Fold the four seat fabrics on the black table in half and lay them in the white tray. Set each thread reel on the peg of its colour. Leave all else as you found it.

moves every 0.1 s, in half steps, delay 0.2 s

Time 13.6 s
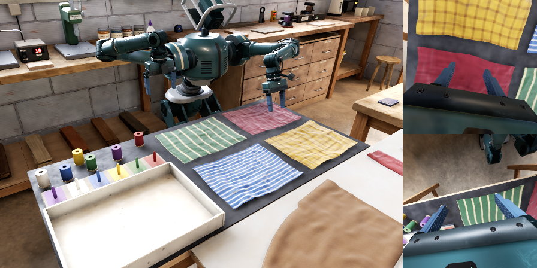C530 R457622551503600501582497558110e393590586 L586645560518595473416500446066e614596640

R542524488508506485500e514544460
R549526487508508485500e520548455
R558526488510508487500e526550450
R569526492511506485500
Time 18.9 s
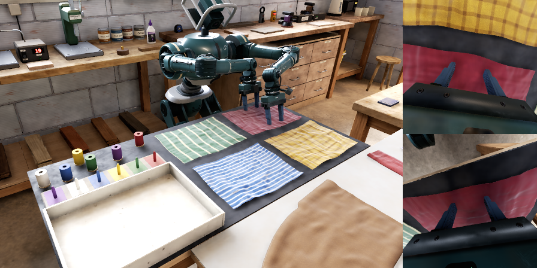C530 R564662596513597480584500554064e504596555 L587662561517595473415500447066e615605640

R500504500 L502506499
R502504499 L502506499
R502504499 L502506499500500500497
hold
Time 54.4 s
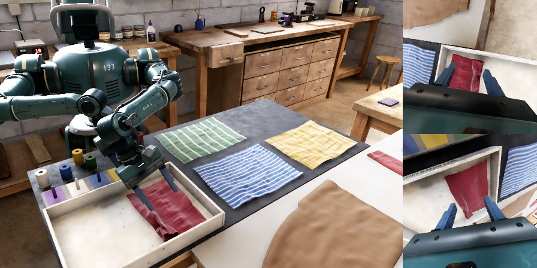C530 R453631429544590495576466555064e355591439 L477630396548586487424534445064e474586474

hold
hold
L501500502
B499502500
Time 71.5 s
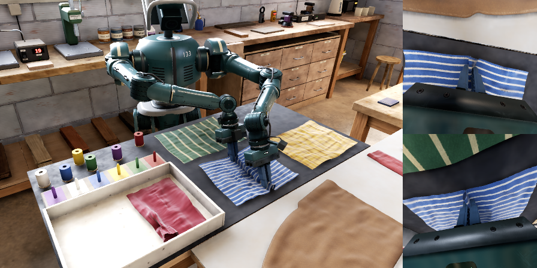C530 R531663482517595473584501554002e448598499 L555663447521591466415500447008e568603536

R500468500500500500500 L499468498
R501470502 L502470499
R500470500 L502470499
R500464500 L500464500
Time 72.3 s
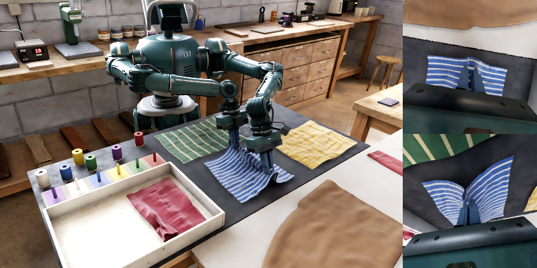C530 R531648483517595473585500553002e447591499 L555648447522592466415500447008e569597537

R502456499 L500454500
R500450500 L500450500
R500446500 L500446500e494466499
R500444500 L499444498e491466495
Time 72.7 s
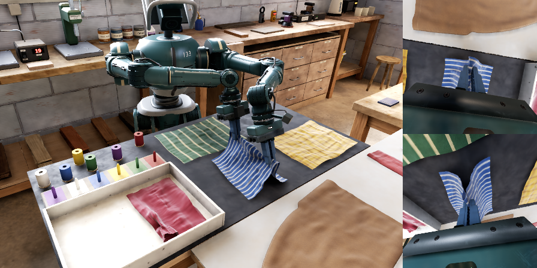C530 R531638482517595473585500553002e447586500 L555638448522592466415500447008e568593537

R499448498 L497446497
R492464491498500504500 L492464491498498504500
R483482483495498507500 L485482482497498505500
R475488474492498506500 L477490475492498506500
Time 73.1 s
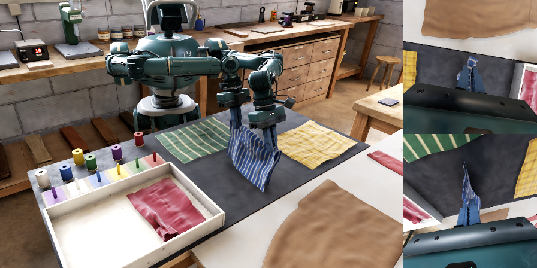C530 R531626482517595473585500553002e447580501 L555626447521592466415500447008e567587536

R469488469492498509500 L471488472491498508500
R467484467491498510500 L469486469491498508500
R466484466491498510500 L465486467489498509500
R462484464491498510500 L463484465489496512500
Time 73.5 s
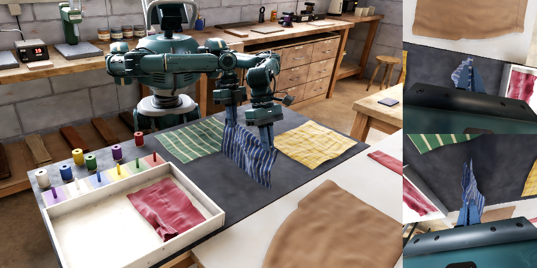C530 R525623476512594468583508555002e445578501 L550623442517591461416492446008e563586534

R460482461489498512500 L464482463489496512500
R462480461489496512500 L462482461488498510500
R462482461489496512500 L464484463488498510500
R464484463489498512500 L465484464488496510500
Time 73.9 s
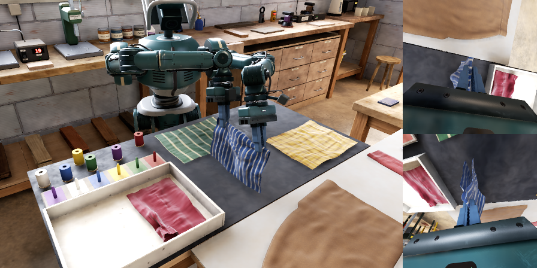C530 R517619468505592461581519555002e441575500 L541620434510588454419481445008e557586530

R462482464491498510500 L465484464489496509500
R465484467491498510500 L467484467489498509500
R470486470492498509500 L470484470491498508500
R475488474494498508500 L477488475494498508500
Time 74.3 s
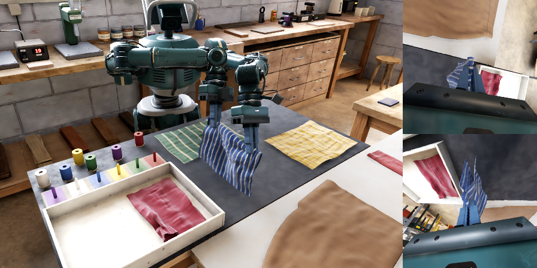C530 R509615460498589454578530555002e437572499 L534616426505585447422470445008e549586526

R479490478492498506500 L478490480492498506500
R487494487 L488494489
L497498497498500501500
hold
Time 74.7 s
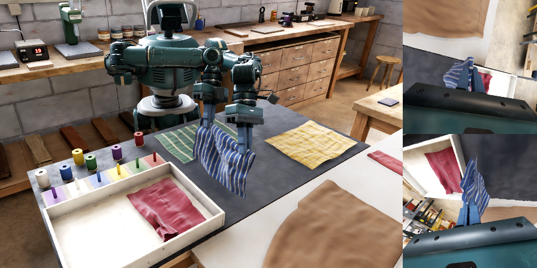C530 R504613455494586449575537554002e434570498 L529614421501582443425463446008e543585524

hold
hold
hold
hold
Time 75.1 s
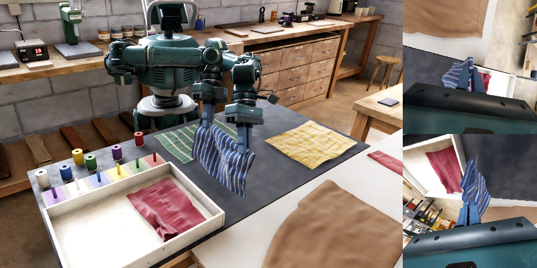C530 R504613454494586449575537554002e434570498 L529613420501582443425463446008e542585524

hold
B500499500
B501496500
B502492500
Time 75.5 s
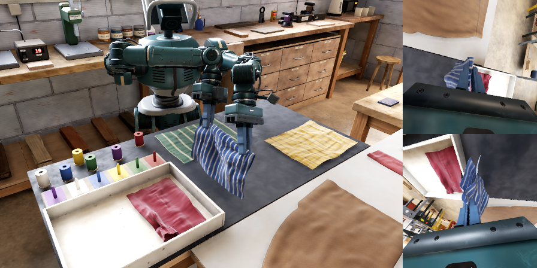C530 R504613454494586449575537554002e434570498 L529613421501582443425463446008e542585524

B504488500
B505484500
B506479500
B506475499
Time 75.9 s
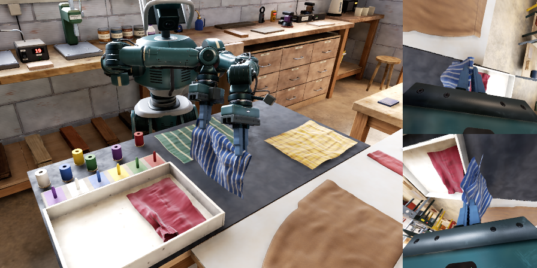C530 R500613452494586449575537554002e431570497 L525613418501582443425463446008e540585522

B507473499
B508470500
B509468500
B510466500
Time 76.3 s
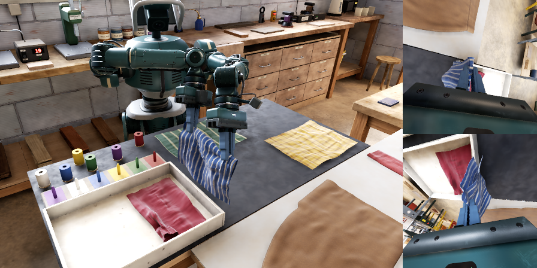C530 R490613446494586449576537554002e422570491 L515613412501582443424463446008e530585517

B510464499
B510463499
B510463499
B511463500
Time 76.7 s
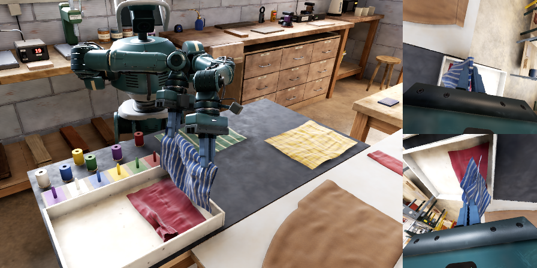C530 R476613438494586449576537554002e408570483 L501613404501582443424463446008e517585508

B510463500
B510464500
B509466499
B509469499
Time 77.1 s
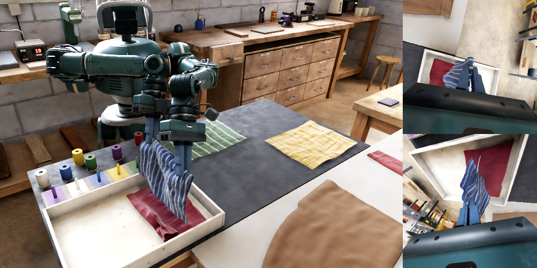C530 R461613429494586449576537554002e394570474 L486614395501582443424463446008e502585500

B508471500
B507473500
B506477500
B506481500
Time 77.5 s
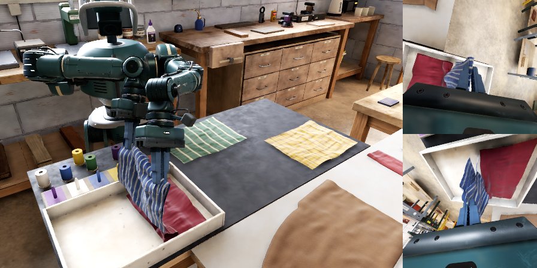C530 R449613422494586449576537554002e381570467 L474613388501582443424463446008e489585492

B505485500
B503489500
B502493500
hold
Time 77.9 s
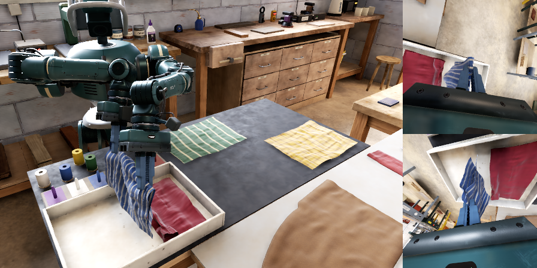C530 R442613418494586449576537554002e373570462 L467614383501582443424463446008e482585487

hold
B500499499
B500497500
B501496500
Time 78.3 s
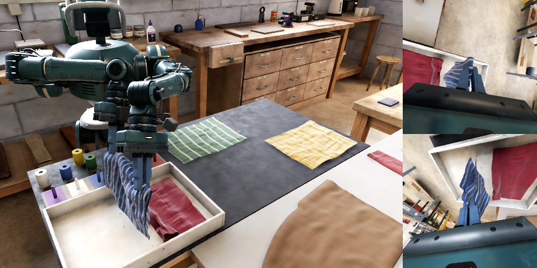C530 R441613417494586449576537554002e371570461 L466613383501582443424463446008e480585486

B501496500
B501495500
B502494500
B502494500
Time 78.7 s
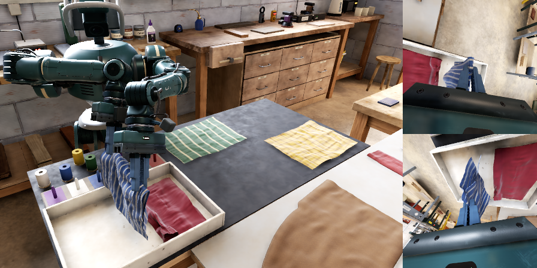C530 R439613416494586449576537554002e370570461 L464613382501582443424463446008e479585485

B502493500
B502493500
B502492500
B502491500
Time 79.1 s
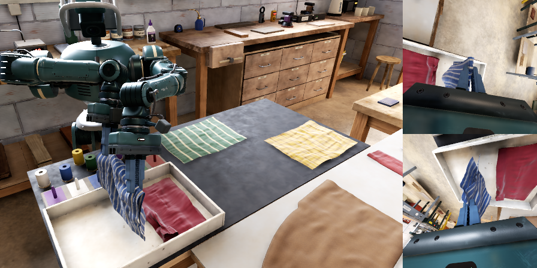C530 R437613415494586449576537554002e368570459 L462613381501582443424463446008e476585484

B503491500
B503491499
B503490499
B503490500
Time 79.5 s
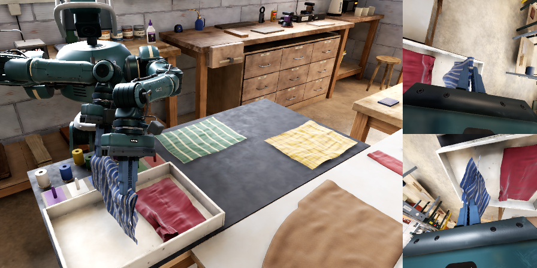C530 R433613413494586449576537554002e364570457 L458613379501582443424463446008e473585482

B503490500
B502490500
B502489500
B503489500
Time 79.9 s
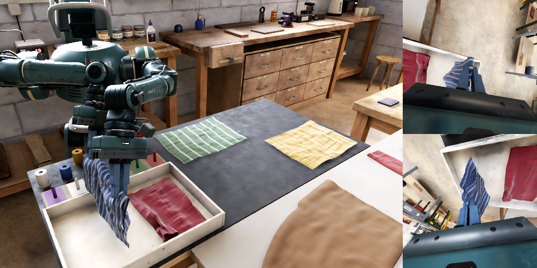C530 R429613410494586449576537554002e360570455 L454613376501582443424463446008e469585480

B503490500
B503491500
B503491500
B503491500
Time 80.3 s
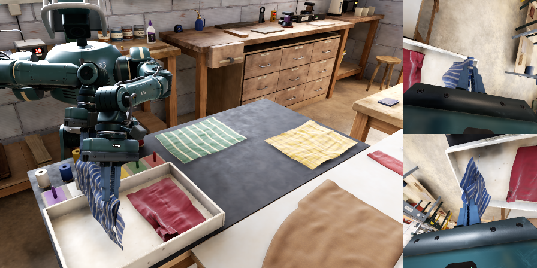C530 R425613408494586449576537554002e356570452 L450614374501582443424463446008e465585477

B502491500
B502492500
B502493500
B502493500
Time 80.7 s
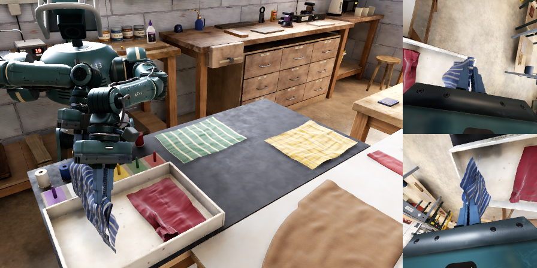C530 R421613406494586449576537554002e352570450 L446613372501582443424463446008e461585475

B502494500
B501495500
B501495500
B501496500
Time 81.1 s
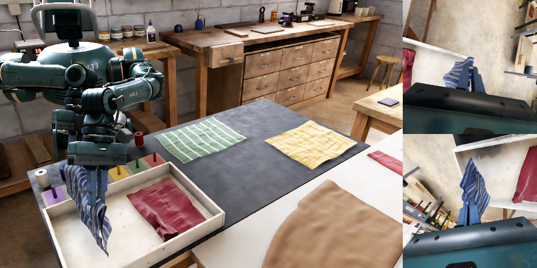C530 R419613404494586449576537554002e350570449 L444613370501582443424463446008e459585473

B501497500
hold
hold
hold
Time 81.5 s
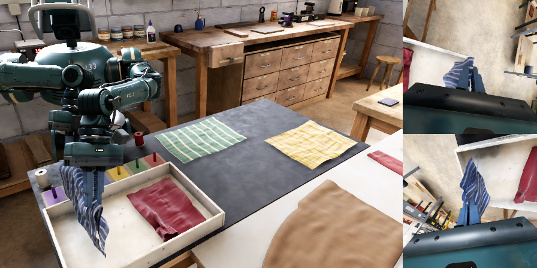C530 R417613403494586449576537554002e348570448 L442613369501582443424463446008e457585473

hold
hold
hold
hold
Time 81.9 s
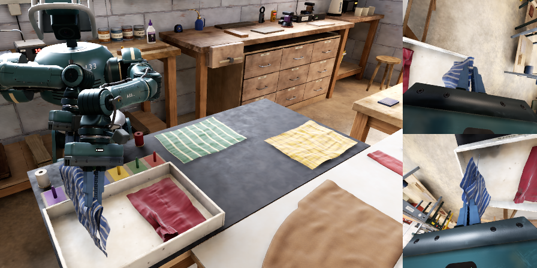C530 R418613404494586449576537554002e348570448 L442613369501582443424463446008e457585473

hold
hold
hold
hold
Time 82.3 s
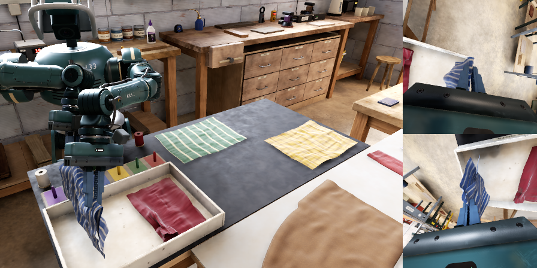C530 R418613404494586449576537554002e348570448 L442613369501582443424463446008e457585473

hold
hold
hold
hold
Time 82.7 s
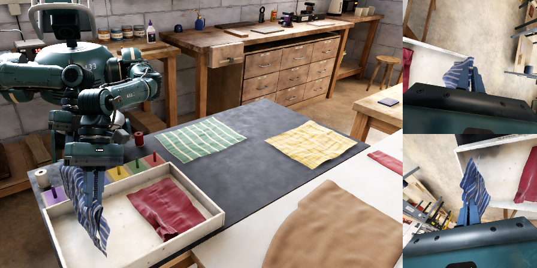C530 R418613404494586449576537554002e348570448 L442613369501582443424463446008e457585473

hold
hold
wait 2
R487506485495498507500 L488504486494498505500
R474516472489496512500 L478512474486496509500
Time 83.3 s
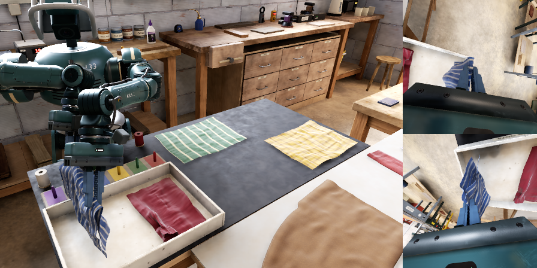C530 R418613404494586449576537554002e348570448 L442613369501582443424463446008e457585473

R473534471489498512500 L474530469488496510500
R478544474492500509500 L480542473491498510500
R487540482495500507500 L489540483494500508500
R495530491497500505500 L494532492
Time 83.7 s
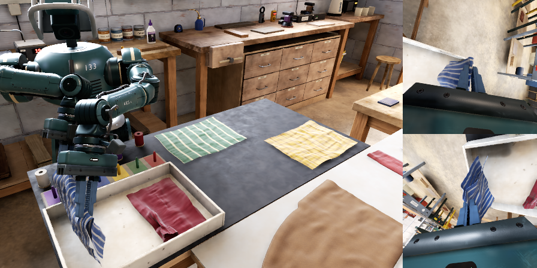C530 R413618398488582444572546552002e347571447 L438618364497577437428454448008e455588472

R497524497 L497524497497500503500
R499522498498500501500 L497524497
R505526503 L508526504
R516528510 L516528510
